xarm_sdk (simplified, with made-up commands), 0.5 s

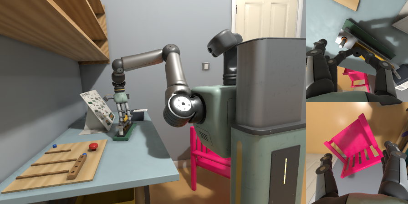R 485 -430 134, 0 0 -100, 0 100 0, 126, tips 0 -75 145, 23 74 147, 0 74 147, -23 74 147. L 417 444 122, 0 0 -100, 99 17 0, 20, tips 0 20 145, 23 -79 145, 0 -18 146, -23 -82 144. Base. Camera -491 492 338, 95 -26 -15, -27 -96 -6
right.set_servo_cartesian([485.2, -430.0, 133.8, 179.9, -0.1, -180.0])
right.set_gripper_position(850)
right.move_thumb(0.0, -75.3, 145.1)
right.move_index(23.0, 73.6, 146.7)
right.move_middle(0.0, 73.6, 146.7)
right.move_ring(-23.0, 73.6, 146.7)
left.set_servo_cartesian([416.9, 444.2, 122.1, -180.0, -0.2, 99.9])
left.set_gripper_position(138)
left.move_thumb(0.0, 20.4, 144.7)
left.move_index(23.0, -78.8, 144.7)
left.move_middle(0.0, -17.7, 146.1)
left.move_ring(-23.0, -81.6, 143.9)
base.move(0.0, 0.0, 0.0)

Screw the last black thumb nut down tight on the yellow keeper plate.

right.set_servo_cartesian([485.3, -430.0, 133.7, 179.9, -0.1, -180.0])
left.set_servo_cartesian([417.3, 444.0, 121.5, -180.3, 0.1, 119.6])
left.set_gripper_position(153)
left.move_thumb(0.0, 21.0, 144.4)
left.move_index(23.0, -79.2, 144.7)
left.move_middle(0.0, -18.8, 146.1)
left.move_ring(-23.0, -82.0, 142.9)
